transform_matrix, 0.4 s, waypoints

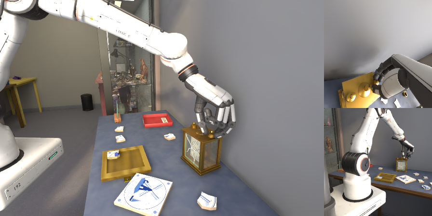R 772 83 158, 0 0 -100, 93 -38 0, 17, tips 22 47 177, 34 85 178, 9 86 178, -14 57 94, -30 56 85. Base. Camera 627 -439 398, -4 95 -30, 100 4 -1
matrix: 0.376 0.927 -0.002 0.772 0.927 -0.376 0.003 0.083 0.001 -0.003 -1.000 0.158; gripper: 0.017; thumb: 0.022 0.047 0.177; index: 0.034 0.085 0.178; middle: 0.009 0.086 0.178; ring: -0.014 0.057 0.094; little: -0.030 0.056 0.085
base: 0.000 0.000 0.000

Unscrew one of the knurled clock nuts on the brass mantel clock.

matrix: 0.288 0.958 -0.004 0.772 0.958 -0.288 0.001 0.082 -0.001 -0.004 -1.000 0.158; gripper: 0.001; thumb: 0.022 0.053 0.176; index: 0.033 0.082 0.178; middle: 0.009 0.084 0.178; ring: -0.014 0.057 0.093
